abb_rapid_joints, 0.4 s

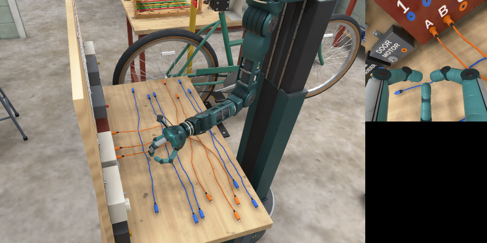R joints -20 -6 103 114 6 50, 555 127 80, 83 5 -56, -51 -34 -79, 17, tips 0 -16 136, 15 8 136, -14 8 137. Torso joints 727. Base. Camera 796 858 938, -33 -67 -66, -91 41 5
MoveAbsJ [-20.4,-5.8,102.6,113.9,5.9,50.5], vmax, fine, tool0;
g_MoveTo 16.6;
Set_thumb [0.0,-16.2,136.1];
Set_index [14.6,8.4,136.3];
Set_middle [-14.5,8.4,136.6];
Set_torso [726.6];
Set_base [0.0,0.0,0.0];

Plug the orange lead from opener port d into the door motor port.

MoveAbsJ [-16.7,-11.2,105.9,100.2,-13.6,67.2], vmax, fine, tool0;
g_MoveTo 16.4;
Set_thumb [0.0,-15.8,136.2];
Set_index [14.7,7.9,136.1];
Set_middle [-14.2,8.0,136.2];
Set_base [-0.2,0.0,0.0];
